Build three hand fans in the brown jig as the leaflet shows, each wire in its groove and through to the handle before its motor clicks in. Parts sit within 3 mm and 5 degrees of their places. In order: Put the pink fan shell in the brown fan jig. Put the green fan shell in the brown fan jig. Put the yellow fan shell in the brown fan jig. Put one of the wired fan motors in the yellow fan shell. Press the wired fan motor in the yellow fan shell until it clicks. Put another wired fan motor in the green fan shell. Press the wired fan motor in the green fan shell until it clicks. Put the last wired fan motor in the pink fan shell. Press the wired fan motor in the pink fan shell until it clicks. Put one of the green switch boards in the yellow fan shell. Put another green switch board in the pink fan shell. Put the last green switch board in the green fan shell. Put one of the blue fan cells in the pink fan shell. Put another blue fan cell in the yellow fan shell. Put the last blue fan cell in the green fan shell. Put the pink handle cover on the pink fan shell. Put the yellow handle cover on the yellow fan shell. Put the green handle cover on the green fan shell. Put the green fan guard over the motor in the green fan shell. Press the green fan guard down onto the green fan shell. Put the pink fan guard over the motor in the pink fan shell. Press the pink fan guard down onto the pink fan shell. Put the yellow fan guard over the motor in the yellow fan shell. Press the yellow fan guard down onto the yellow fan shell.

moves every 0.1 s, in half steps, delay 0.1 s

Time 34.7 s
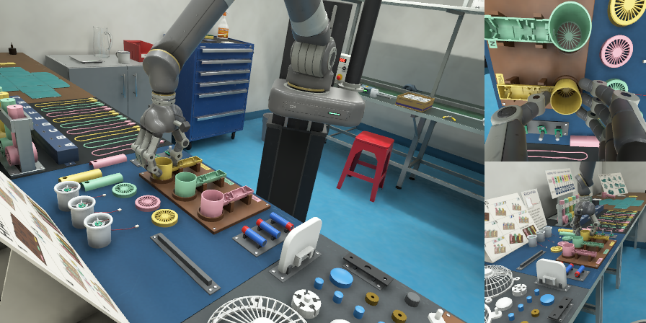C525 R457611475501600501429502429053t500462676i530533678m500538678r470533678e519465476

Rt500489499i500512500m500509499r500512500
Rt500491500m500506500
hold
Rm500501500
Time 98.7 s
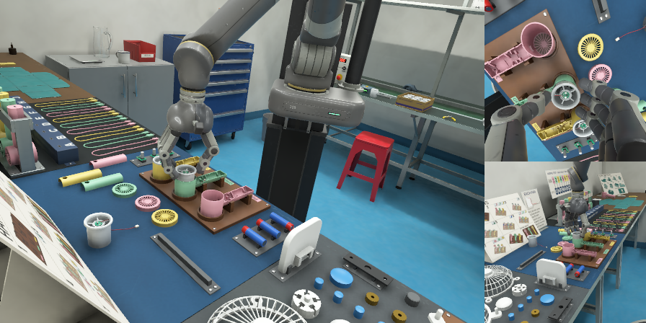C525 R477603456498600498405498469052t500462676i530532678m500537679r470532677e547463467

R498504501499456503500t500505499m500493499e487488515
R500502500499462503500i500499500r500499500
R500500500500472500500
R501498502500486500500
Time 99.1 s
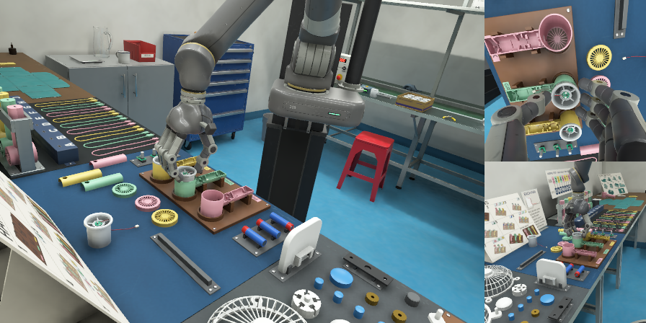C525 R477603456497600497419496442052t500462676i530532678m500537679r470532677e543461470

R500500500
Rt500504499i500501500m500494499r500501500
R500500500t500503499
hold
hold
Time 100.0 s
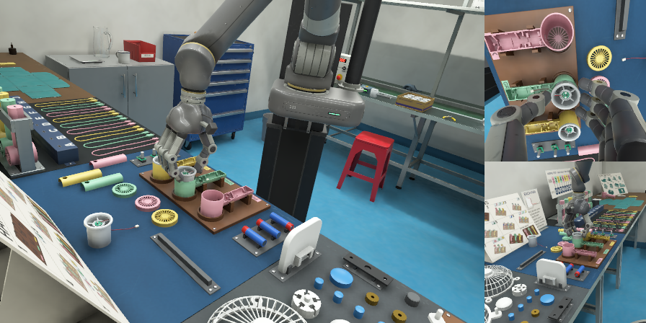C525 R476603456497600496418495442051t500463676i530532678m500537679r470531677e543460471

R498502501498462501500t500505499m500493498
R498502501498466501500t500503500i500501500r500501501
R500502500498494501500t500502500i500502500m500494499
R502502499500526500500r500502500
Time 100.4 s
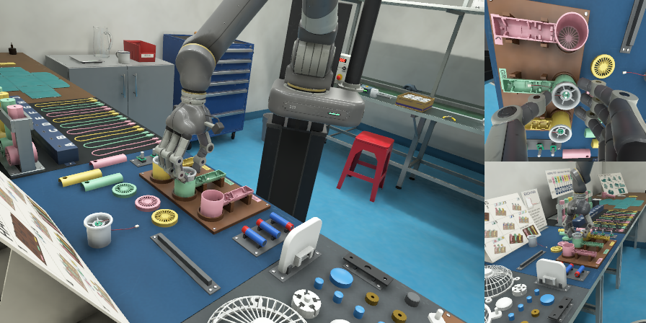C525 R476604456497600494435494424051t500463676i530531678m500538679r470530678e539458474

R502504499500538500500t500502499i500502500e522512476
R499504498500536500500
R500502500500506500500m500495499r500501500
R498502501500474500500t500504499m500493499
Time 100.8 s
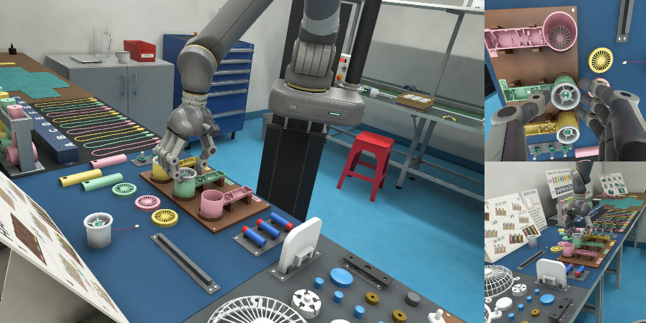C525 R477605456496600495419494441052t500462676i530533678m500537679r470532678e542460471

R498504501500462500500t500507499i500498500m500492499r500498500
R500504500500466500500t500510498i500496499m500490498r500496499
R500504500500494500500
R500502500500522500500t500508499m500491499r500498500
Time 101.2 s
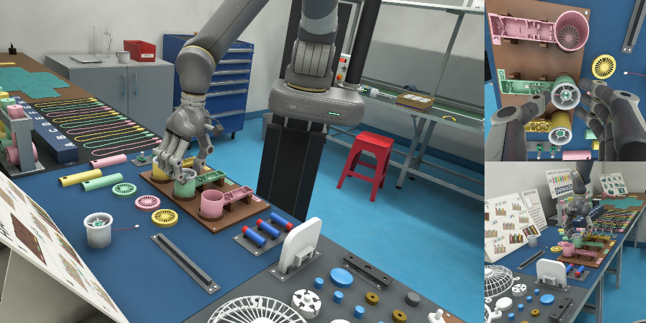C525 R477605456497600494435494424051t500463676i530532678m500537679r470531678e539459473

R500504500502516499500t500505499i500501500m500492498r500501500
R500504500504500498500t500503500m500493499r500502501
R500504500t500502500i500503501r500503501
R500504500501498497500t500501500m500493499
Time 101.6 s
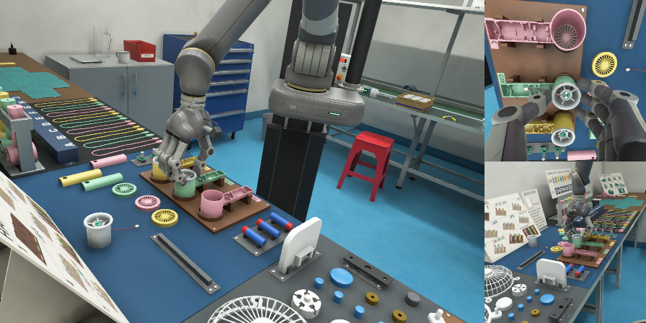C525 R476606456497600496429495430051t500464676i530530677m500538679r470530677e540461471

Rm500494499
hold
Ri500501500m500495499r500501500
Rt500502500
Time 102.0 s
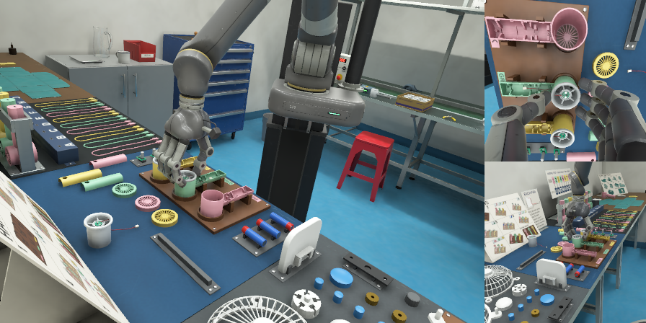C525 R476607456499600496429496429052t500463676i530532678m500537679r470532678e539461471

hold
Ri500501500r500501500
hold
Rt500503499
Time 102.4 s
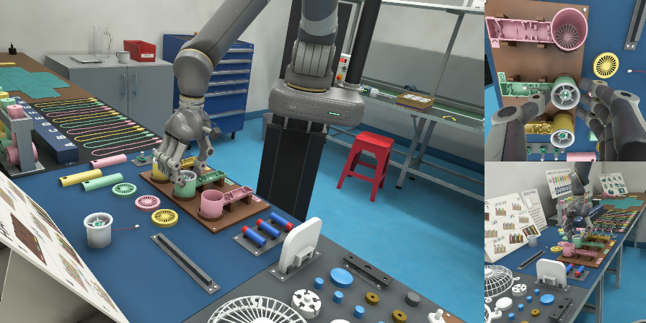C525 R476607456499600496429496429052t500462676i530533678m500537679r470533678e539461471

Rt500504499m500494499
Rt500503499i500499500m500496499r500499500
Rt500501500i500499500m500498500r500499500
Rt500499500i500501500m500501500r500501500
Rt500497500i500503500m500502500r500503500
Rt500496500i500505500m500504500r500505500
Rt500495500i500505500m500504500r500505500
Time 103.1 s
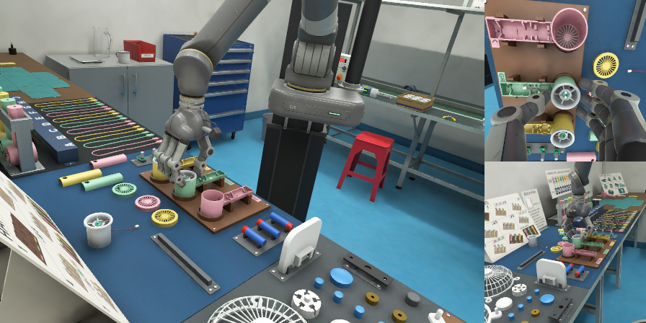C525 R476607456499600496429496429054t500461676i530534678m500538679r470533678e539461471

Rt500497500i500504500m500502500r500505500
Ri500503500m500500499
R500498500
R500486500t500501500
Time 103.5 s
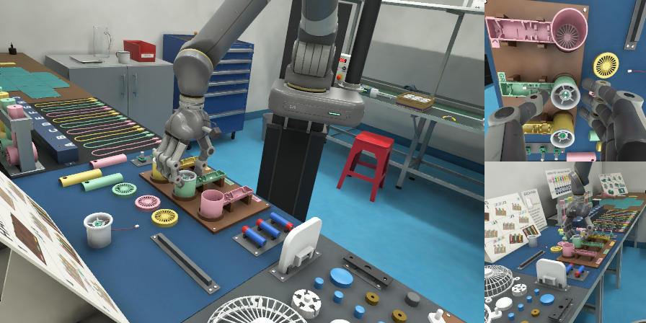C525 R476607456499600496429496429060t500457676i530539678m500541679r470539678e539461471

R500474500m500499500
R499474498504500498500
R496482495507500497500
R497492495505500497500
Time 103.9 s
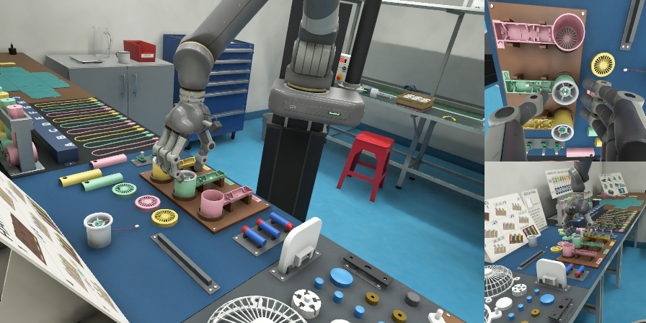C525 R476602456499600497429497429059t500458676i530540678m500540678r470540678e541459472

hold
hold
hold
Rt500505500i500496500m500496500r500496500
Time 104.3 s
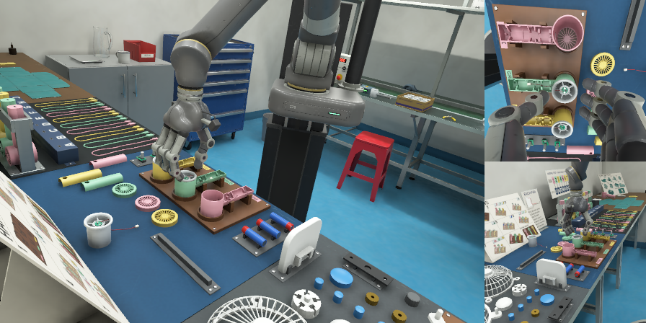C525 R476601455500600500429500429058t500458676i530540678m500540678r470540678e542460471

Rt500513500i500488500m500488500r500488500
Rr500488500
Rt500504499i500498500m500498500r500498500
Rt500511497i500495499m500495499r500495499
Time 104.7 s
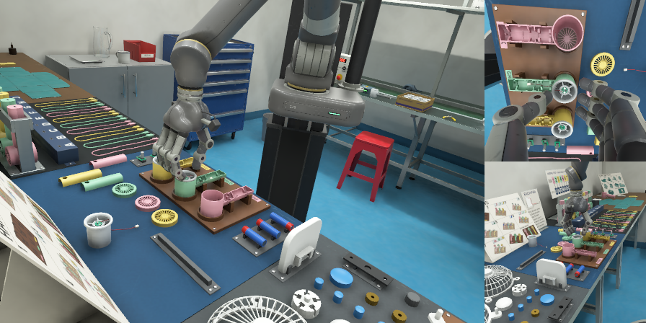C525 R476601455500600500429500429041t500467676i530531678m500531678r470531678e542460471

Rt500504500i500497500m500497500r500496500
Rt500511497i500494499m500494499r500493499
Rt500521492i500488497m500488497r500488497
Rt500502500i500499500m500499500r500498500
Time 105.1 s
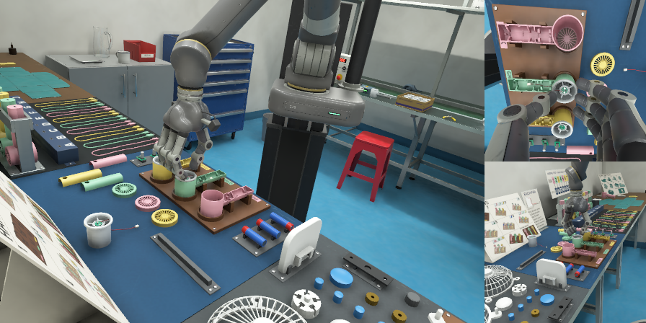C525 R476601455500600500429500429030t500474675i530527678m500527678r470526678e542460471

Rt500494502i500501501m500501501r500502501
Rt500488505
hold
hold
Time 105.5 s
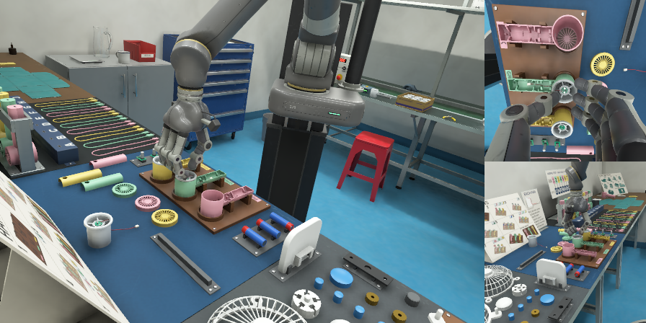C525 R476601455500600500429500429026t500476675i530525678m500525678r470524678e542460471

R500506500
R500514500
R500518500
R500518500
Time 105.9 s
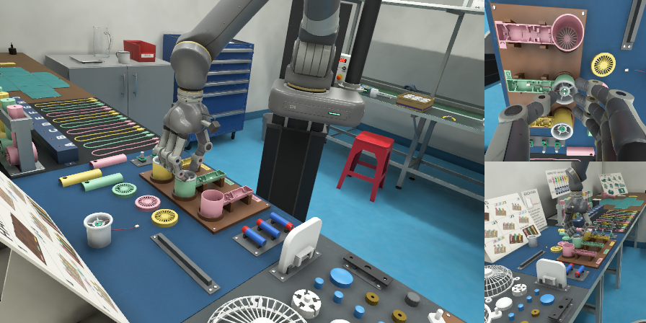C525 R476603455500600500429500429029t500473676i530525678m500525678r470525678e541461470

R501522502
R503526501502500499500
R503526501m500502502
R501524502m500502503
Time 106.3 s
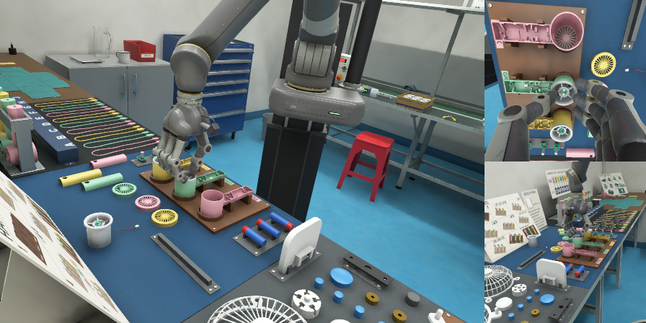C525 R476604455500600499429499429029t500472676i530525678m500524676r470525678e540461470

R501510502
R503496501m500503504
R503484501
R501476502
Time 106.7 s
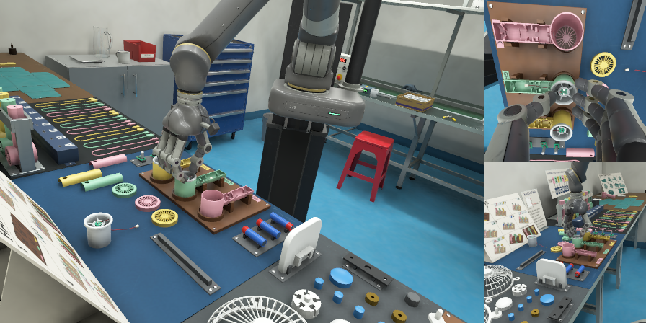C525 R476603455500600500429500429029t500472676i530525678m500525678r470525678e541461470

R500482500m500499499
R500494500
hold
hold
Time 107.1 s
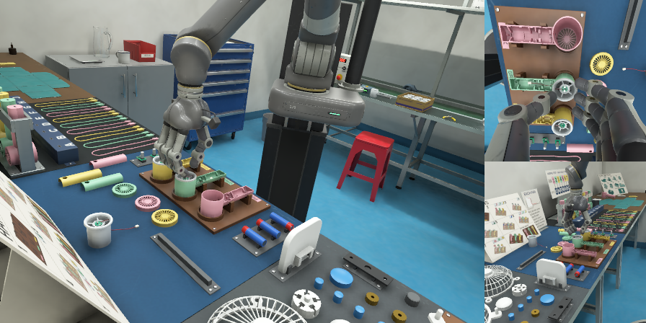C525 R476600455500600500429500429030t500472676i530525678m500526679r470525678e542459472

R488500484t500496500i500504500m500504500r500504500
R474500463t500488500i500512500m500512500r500512500e495522476
R461500443t500480500i500520500m500520500r500520500e490534465
R451500428
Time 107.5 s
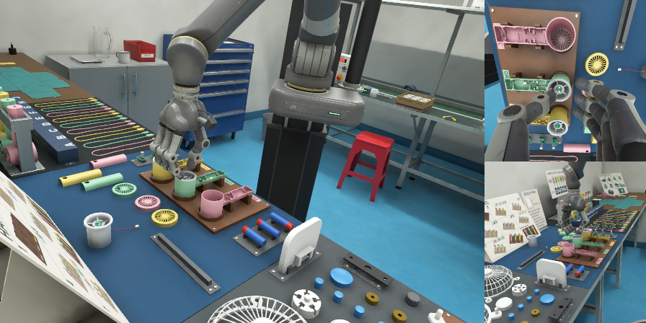C525 R473600452500600500429500429037t500469676i530529678m500529678r470529678e542462469

R445500420
R442500417
R441500415
R442500417
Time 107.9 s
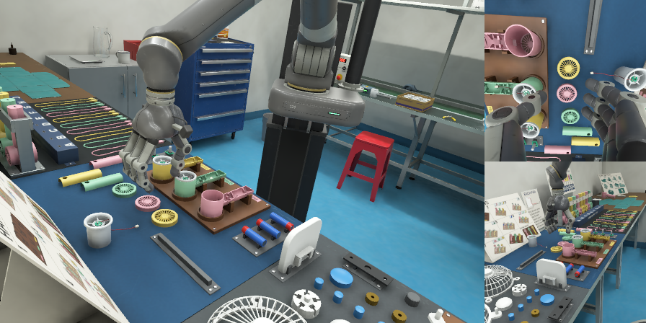C525 R461600434501600501429501429069t500453676i530545678m500545678r470545678e536472461

R442500417
R442500417e460566475
R444500422e459568477
R449500429
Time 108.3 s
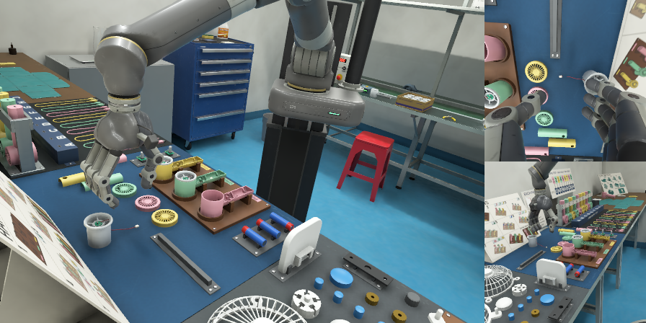C525 R448600416501600501429501429070t500453676i530545678m500546678r470546678e527486454

R461500445
R475500465
R486498484
R496498495
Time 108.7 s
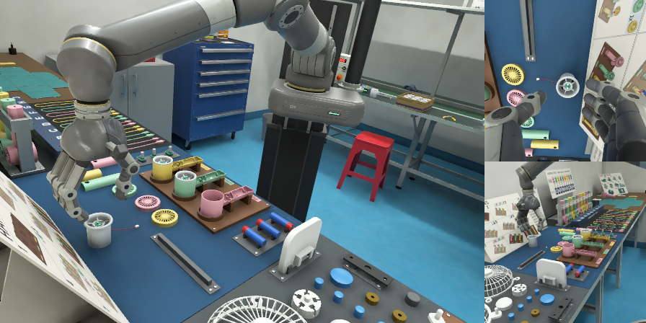C525 R440600403501600501429501429070t500452676i530546678m500546678r470546678e519499452

hold
hold
hold
R500514500
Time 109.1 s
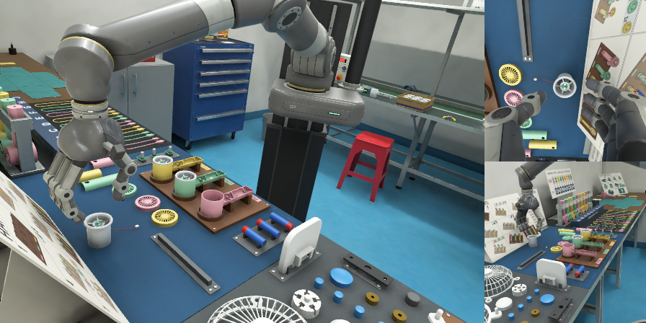C525 R439600403500600500429500429070t500452676i530546678m500546678r470546678e518499452

R502530499
R502540499
R500540500
R500532500
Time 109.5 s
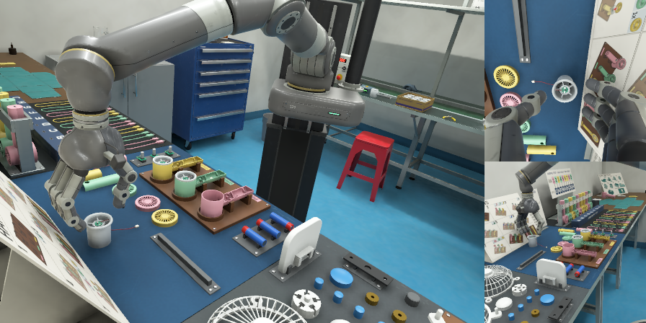C525 R439605403500600500429500429070t500452676i530546678m500546678r470546678e518501451

R500524500
R500512500
hold
hold
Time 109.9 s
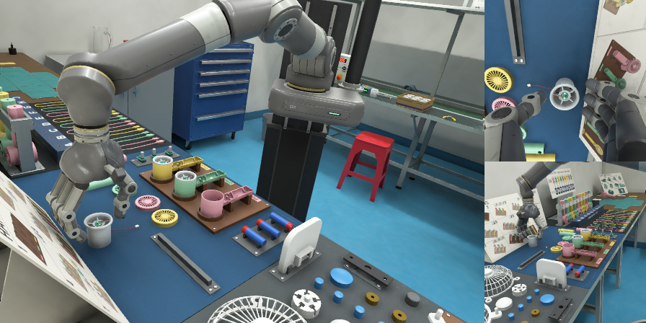C525 R439611403500600500429500429070t500452676i530546678m500546678r470546678e517504451

R502500499
hold
hold
R502500499
hold
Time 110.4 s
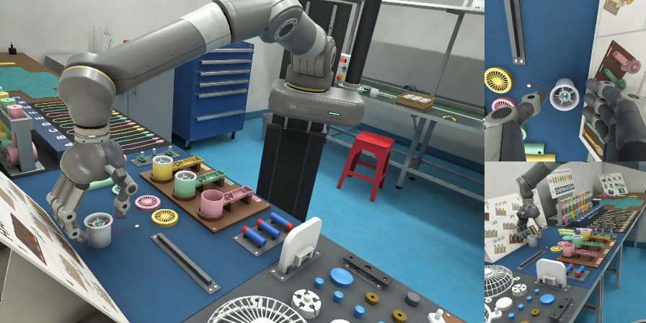C525 R439611402500600500429500429070t500452676i530546678m500546678r470546678e517504451

hold
hold
Rt500504500i500496500m500496500r500496500
Rt500511500i500489500m500488500r500488500
Rt500504500i500498500m500498500r500498500
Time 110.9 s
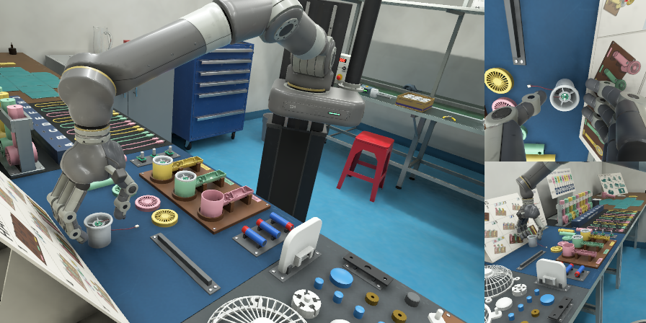C525 R440611402500600500429500429070t500453676i530545678m500545678r470545678e517504451

Rt500502500i500498500m500498500r500498500
Rt500505500i500495500m500495500r500495500
Rt500507498i500496499m500494499r500495499
Rt500503500i500497500m500497500r500497500
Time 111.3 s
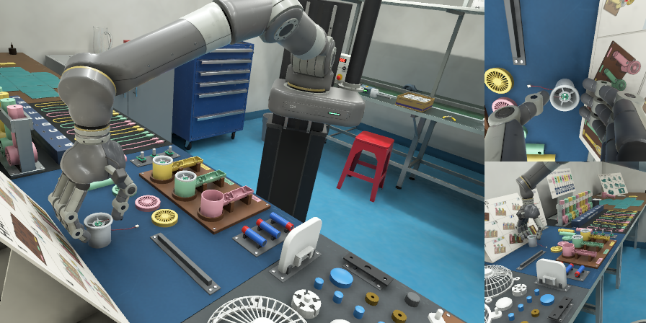C525 R440611402500600500429500429056t500459676i530538678m500538679r470538678e517504451

Rt500503499m500498499r500499500
Rt500507499i500497500m500494499r500497500
Rt500514497i500494499m500491498r500494499
R500496500t500515497i500493499m500490498r500493499
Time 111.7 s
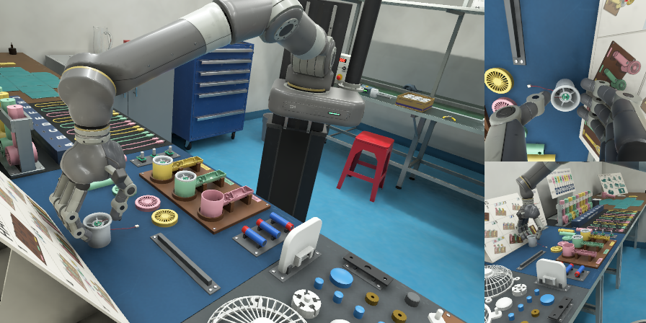C525 R440611402500600500429500429052t500462676i530536678m500538678r470535678e517504451

R504484505503500497500t500515497i500493499m500487498r500493499
R509468509507500492500t500512497m500485497
R510458511511500490500t500507498i500498500m500487498r500498500
R512456512512502488500t500505499i500501500m500489498r500501500
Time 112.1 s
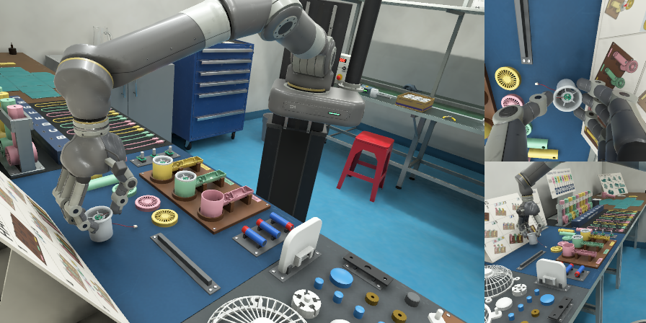C525 R441606404504600503429505429050t500467675i530528677m500540679r470528677e517503451

R512458512512504488500t500503500i500503501m500490499r500503501
R509460514512508488500t500502500i500504501m500491499r500504501
R505470515508520490500t500501500
R501482513506530493500t500501500m500492499
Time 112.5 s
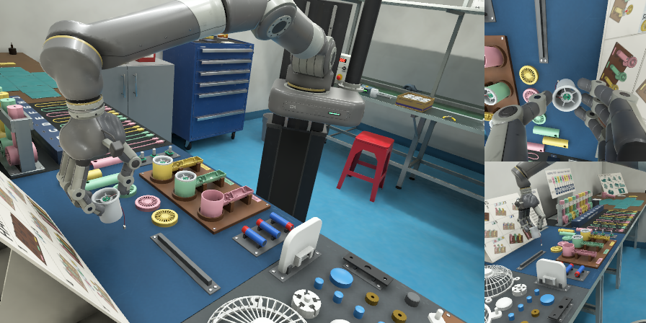C525 R443597407512599511427517434052t500465676i530531678m500539679r470531678e514503453

R501488511504534494500i500502500m500493499
R499490512503534497500t500502500r500501500
R497492512501534497500t500502499e499502498
R499490512500536496500r500501500e498500501
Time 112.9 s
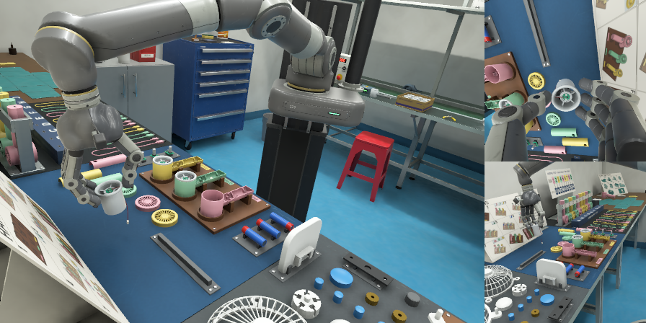C525 R443594409518598509413521456052t500463676i530533678m500538679r470532678e511503454

R499492512502534495500r500501500
R495492513503534497500t500503499m500493499
R497492512501534497500t500506499i500498500m500492499r500498500
R502492508499530498500t500509498i500497499m500490498r500497499
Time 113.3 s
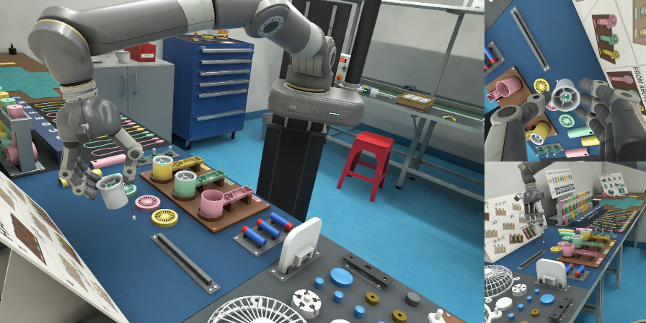C525 R443593412523597505405524481052t500462676i530533678m500538679r470533678e511503455

R501494506499518498500t500510498
R501498502t500508498m500492498
R509504500502500504500t500506499i500500501
R519506502500498509500t500504500i500501501m500493499r500501501
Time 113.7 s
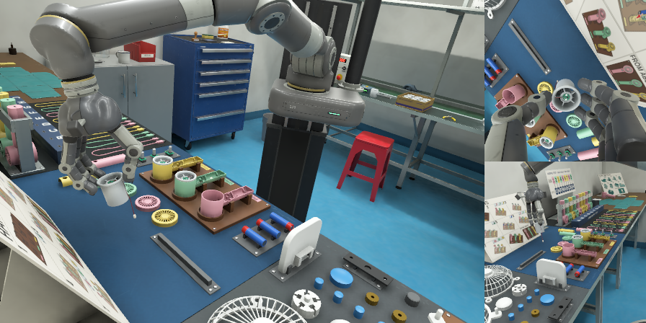C525 R443592413524597502403524492051t500464676i530531677m500538679r470530677e511501455

R522502501498498521500t500503500
R519500502497500532500i500501500r500502501
R519502502498500538500t500503499i500502500m500493499
R519502502496500539500t500502499m500494499
